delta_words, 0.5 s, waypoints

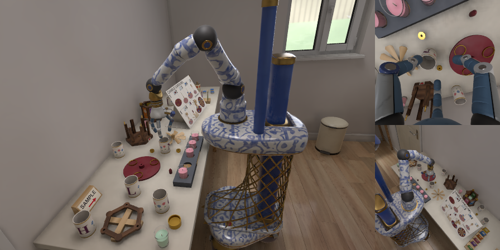R -179 518 954, 2 100 -2, -88 1 -48, 69, tips 0 -42 146, 37 21 146, -37 21 146. Base. Camera 1491, -4 46 89, 100 8 0

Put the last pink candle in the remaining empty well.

R left 86 up 25 away 175 cw 5 tipleft 1 open 1t500500500i500500500m499501500 B500500500
